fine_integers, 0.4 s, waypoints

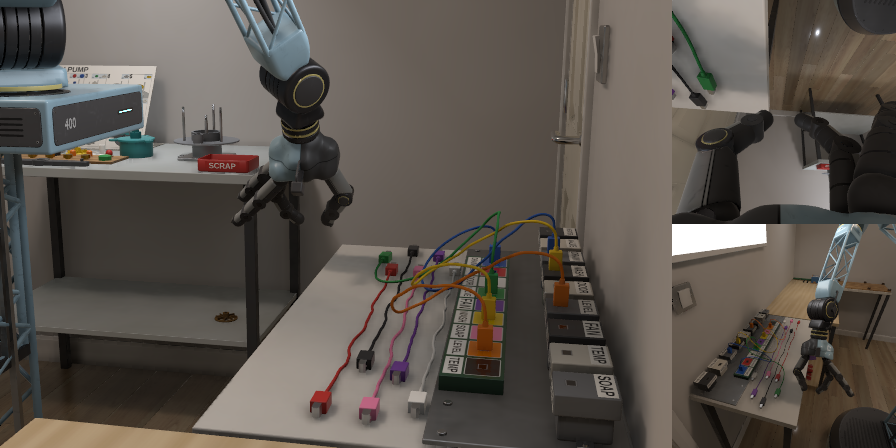R 506 149 79, -1 51 -86, -100 -2 0, 28, tips 0 -27 176, 30 123 159, 0 25 178, -30 124 157. Base. Camera 799 -1277 394, -17 96 -22, 98 17 0
50555,14851,7888,-19424,19019,5330,2836,0,-2688,17569,3034,12261,15892,0,2478,17827,-3034,12435,15708,0,0,0

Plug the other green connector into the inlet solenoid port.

50204,15032,5489,-19483,19053,5231,2833,0,-2755,17552,3034,12474,15693,0,2520,17795,-3034,12383,15789,0,0,4
